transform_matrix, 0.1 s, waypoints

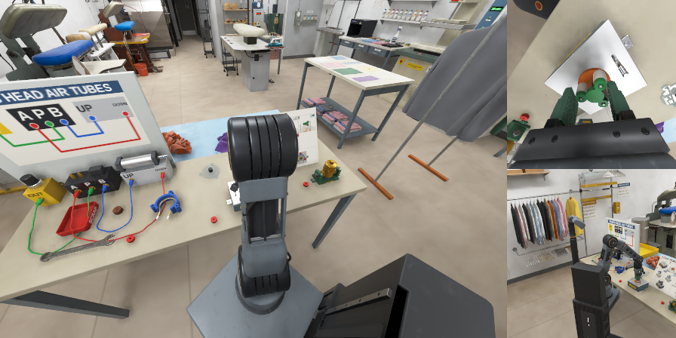R 327 -222 101, 0 0 -100, 87 49 0, 50. Base. Head -48 45. Camera -6 106 665, 47 -52 -71, -74 -67 0
matrix: -0.491 0.871 0.003 0.327 0.871 0.491 -0.005 -0.222 -0.006 0.000 -1.000 0.101; gripper: 0.050
base: 0.000 0.000 0.000
head: -0.839 0.790

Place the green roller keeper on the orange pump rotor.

matrix: -0.498 0.867 0.002 0.327 0.867 0.498 -0.004 -0.222 -0.005 0.000 -1.000 0.100; gripper: 0.056
head: -0.837 0.790
